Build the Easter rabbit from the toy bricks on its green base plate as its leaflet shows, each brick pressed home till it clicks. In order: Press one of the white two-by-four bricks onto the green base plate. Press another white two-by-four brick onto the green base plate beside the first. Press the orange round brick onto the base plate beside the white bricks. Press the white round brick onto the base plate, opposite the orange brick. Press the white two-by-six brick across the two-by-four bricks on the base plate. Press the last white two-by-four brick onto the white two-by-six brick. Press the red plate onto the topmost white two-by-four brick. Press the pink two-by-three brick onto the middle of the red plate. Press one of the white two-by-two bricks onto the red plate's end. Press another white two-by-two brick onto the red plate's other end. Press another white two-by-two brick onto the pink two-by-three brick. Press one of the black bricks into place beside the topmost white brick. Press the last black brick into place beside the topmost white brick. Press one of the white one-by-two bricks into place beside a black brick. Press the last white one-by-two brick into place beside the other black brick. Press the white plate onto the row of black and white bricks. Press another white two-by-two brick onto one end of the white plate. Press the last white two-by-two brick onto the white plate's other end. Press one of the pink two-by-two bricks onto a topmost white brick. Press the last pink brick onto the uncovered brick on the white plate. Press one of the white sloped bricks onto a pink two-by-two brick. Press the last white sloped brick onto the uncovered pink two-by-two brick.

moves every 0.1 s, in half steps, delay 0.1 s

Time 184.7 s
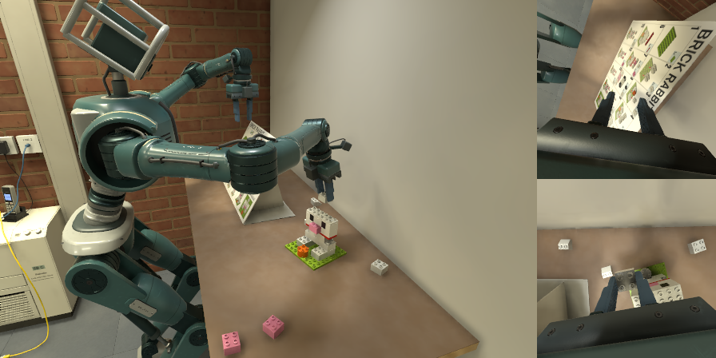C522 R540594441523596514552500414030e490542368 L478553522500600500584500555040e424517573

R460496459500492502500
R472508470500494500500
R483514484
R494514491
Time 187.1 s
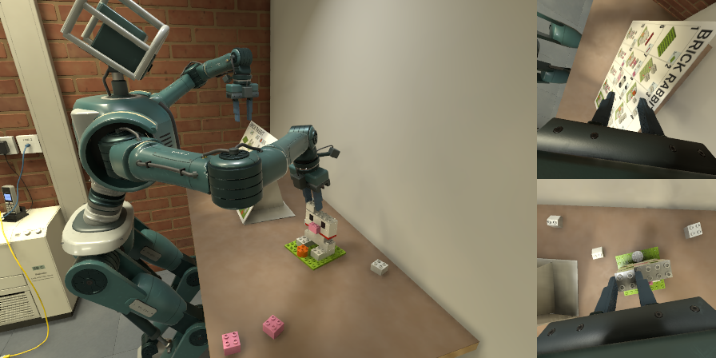C522 R533598434522596515555500417030e486544360 L478553522500600500584500555040e424516573

R502512500
R502516500
R502520500
R502520500499500502500
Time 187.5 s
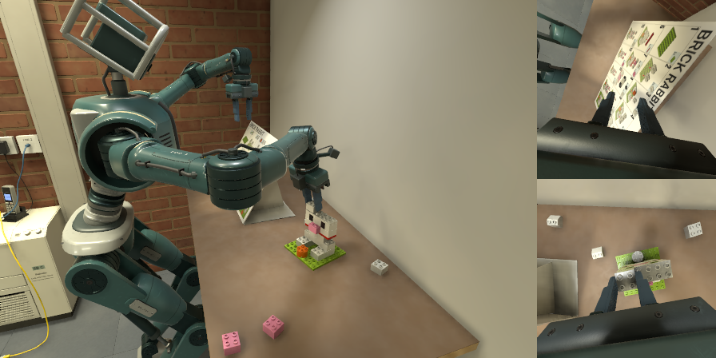C522 R533598434522596515555500417030e486544360 L477553522500600500584500555040e424516573

R502514500
R502508500
R502500500
hold
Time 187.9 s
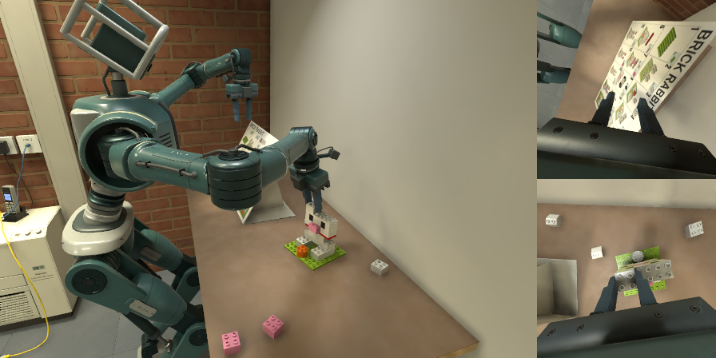C522 R533599434522596515555500417030e486545360 L477553522500600500584500555040e424516573

hold
hold
hold
R500498500500500500510
hold
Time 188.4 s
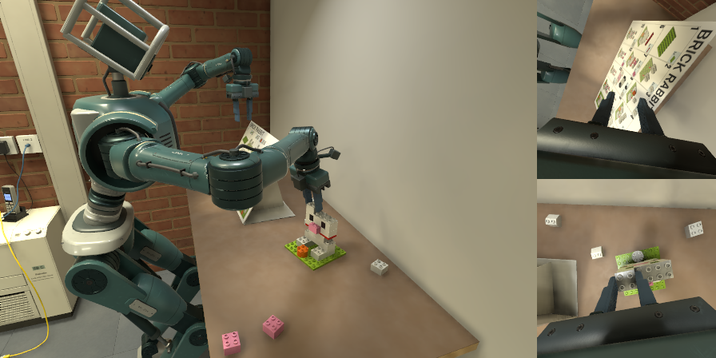C522 R533599434521597515555500417030e486545360 L478553522500600500584500555040e424516573

hold
hold
R500498500
R500484500
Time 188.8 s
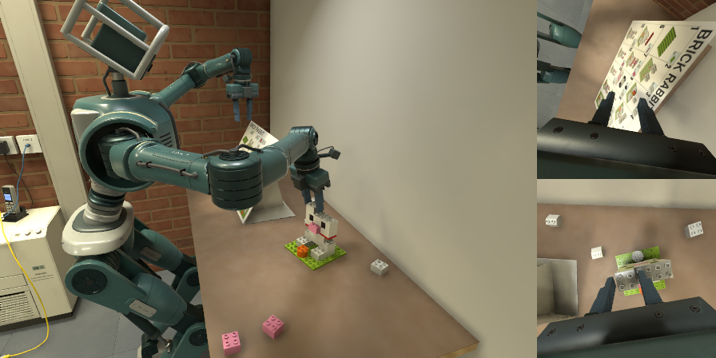C522 R533598434521597515555500417040e486545360 L478553522500600500584500555040e424516573

R500470498500502500500
R500470494500520500500
R499476488500540500500
R496484478500556500500
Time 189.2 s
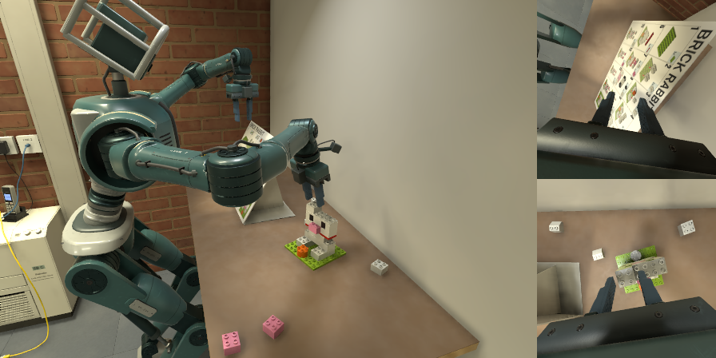C522 R533593433523597512543500410040e486542360 L478553522500600500584500555040e424516573

R496488470500566500508
R497492466500570500500
R495496464500570500500e498488499
R495498464500570500500
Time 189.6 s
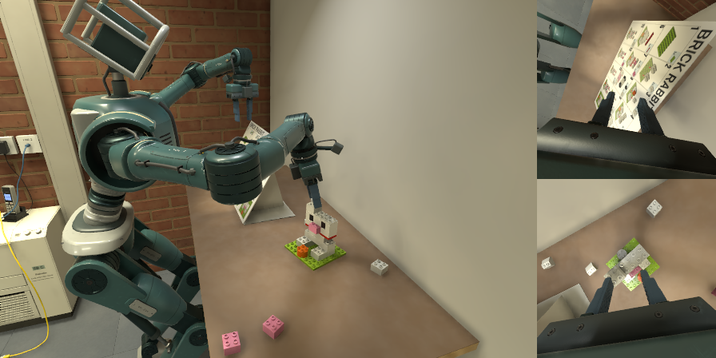C522 R532591427526597501501501400048e485542359 L478553522500600500584500555040e424516573

R496500462500572500500
R497502464500570500500
R497504464500572500500
R497504464500570500500
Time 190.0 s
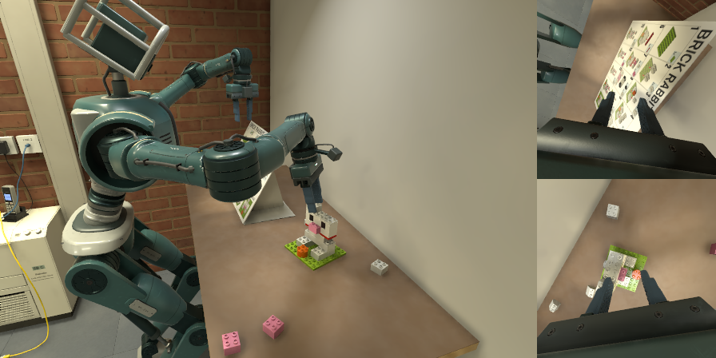C522 R531591419523596488451501413048e485540359 L478553522500600500584500555040e424516573

R497504464500572500500
R497504466500572500500
R498506468500570500500
R500506467500570500500
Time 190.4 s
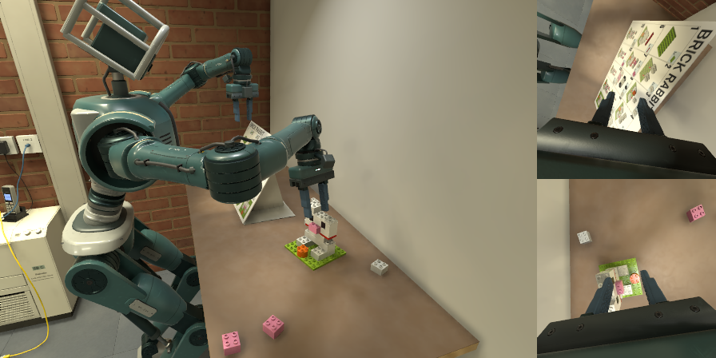C522 R531592411513597477411501454048e485541359 L478553522500600500584500555040e424516573

R502508467500572500500e500498500
R505508470500570500500
R505510472500570500500
R506512474500570500500
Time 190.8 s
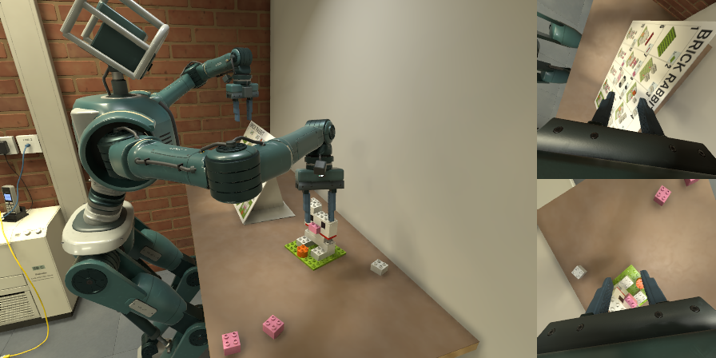C522 R531594404499597474400501505048e485542360 L478553522500600500584500555040e424516573

R510510475500570500500
R511510477500570500500
R513512478500570500500
R516514481502570500500
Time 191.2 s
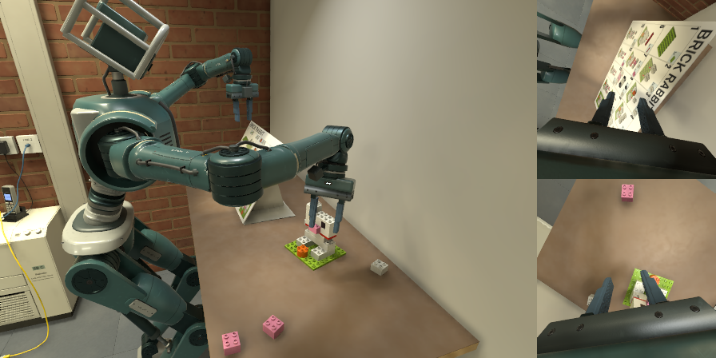C522 R534596399486597478416500555048e486544360 L478553522500600500584500555040e424516573

R519514485502570500500
R519514487500570500500
R522514488500570500500
R523516492500570498500
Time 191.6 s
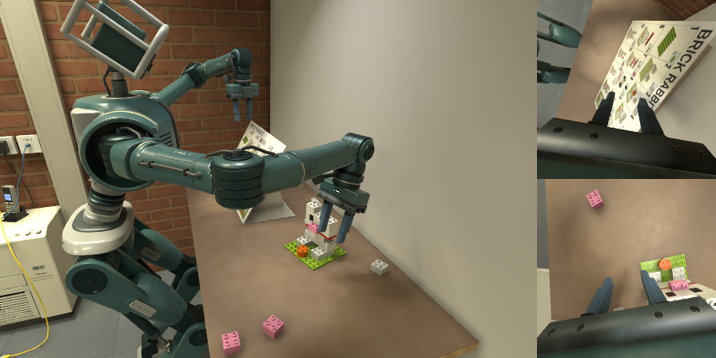C522 R538599396477597488455500589048e487546362 L478553522500600500584500555040e424516573

R524516496500570498500e505504511
R526514497500568500500e507504513
R529514499500568500500e507506513
R529514501500570500500e507508513
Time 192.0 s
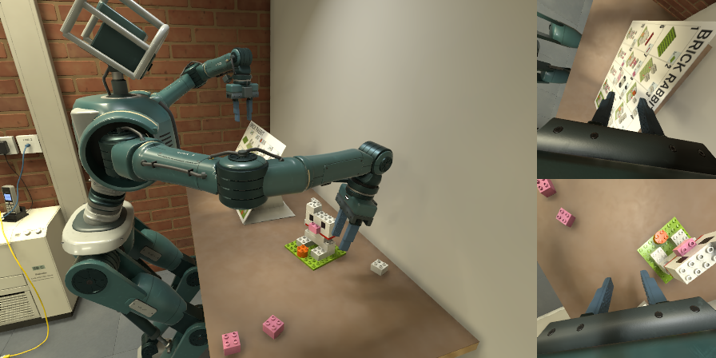C522 R543602395474597499498500600048e488547364 L478553522500600500584500555040e424516573

R530514503500570500500e507504511
R530514505500570500500e502506510
R531514507500572500500
R531514509500570500500
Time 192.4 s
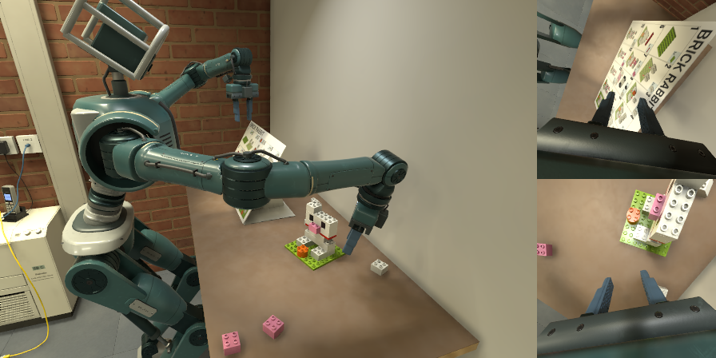C522 R550605396478597513553500584048e490549367 L478553522500600500584500555040e424516573

R533514508500570500500
R533514508500570498500
R531514509500572498500
R531514509500572500500
